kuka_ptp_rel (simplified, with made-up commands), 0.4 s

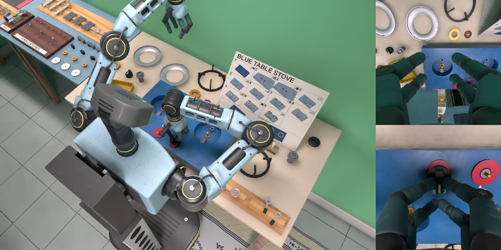R joints 95 19 -81 126 101 -96 17, 273 -3 116, -1 0 -100, -2 100 0, 6, tips 19 -10 131, 19 13 131, -19 5 130, -19 -6 130. L joints 134 6 -138 31 -35 110 -75, 555 190 355, 0 0 -100, 0 -100 0, 36, tips 19 26 131, 19 -26 131, -19 -26 131, -19 26 131. Torso joints 582. Base. Camera -146 -413 1120, 41 34 -85, 60 -80 -3

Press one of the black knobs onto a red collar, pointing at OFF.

R: PTP_REL {A1 -0.43, A2 -0.15, A3 -0.80, A4 0.13, A5 -0.96, A6 0.43, A7 0.24}
R: GRIP(0.0)
L: GRIP(36.1)
